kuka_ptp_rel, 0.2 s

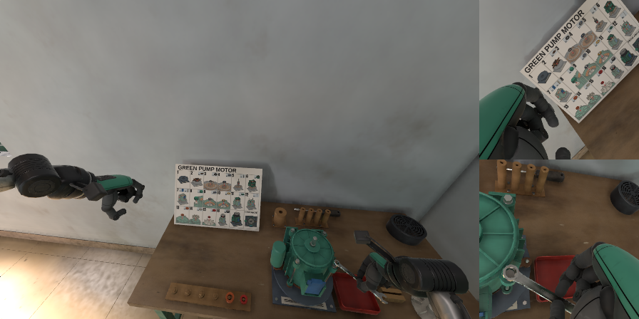R joints -17 15 10 129 13 -88 39, 341 -289 213, -11 29 -95, 81 -53 -25, 0, tips 17 34 107, 19 53 108, 6 44 65, -10 42 58, -22 41 53. L joints 33 105 -46 128 78 -38 25, 388 350 371, 0 0 -100, -98 21 0, 15, tips 17 -26 106, 18 -68 108, 6 -44 74, -10 -40 66, -21 -39 59. Torso joints 436. Base. Camera 89 10 755, 83 9 -55, 11 -99 0

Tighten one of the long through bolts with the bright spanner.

R: PTP_REL {A1 2.25, A2 1.77, A3 -1.87, A4 1.43, A5 -1.11, A6 -3.83, A7 -0.50}
R: GRIP(0.1)
L: PTP_REL {A1 -0.02, A2 -0.09, A3 0.04, A4 -0.07, A5 -0.01, A6 -0.07, A7 -0.02}
L: GRIP(14.8)
